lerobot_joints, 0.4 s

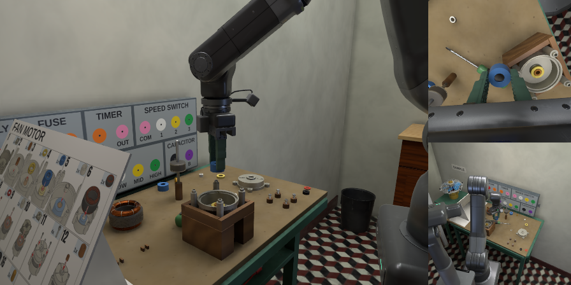R joints -7 35 93 0 53 -38, 525 -8 165, 0 -1 -100, -71 70 0, 33. Torso joints 503. Base. Camera 243 608 381, 41 -88 -24, -91 -42 -1
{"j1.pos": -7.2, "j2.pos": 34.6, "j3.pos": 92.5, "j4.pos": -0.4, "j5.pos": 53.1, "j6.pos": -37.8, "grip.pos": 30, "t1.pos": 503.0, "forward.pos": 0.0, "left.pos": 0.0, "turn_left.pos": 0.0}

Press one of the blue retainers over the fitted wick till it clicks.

{"j1.pos": -16.0, "j2.pos": 31.7, "j3.pos": 97.4, "j4.pos": 0.0, "j5.pos": 50.8, "j6.pos": -29.3, "grip.pos": 21, "t1.pos": 503.1, "forward.pos": 0.0, "left.pos": -0.1, "turn_left.pos": 0.0}
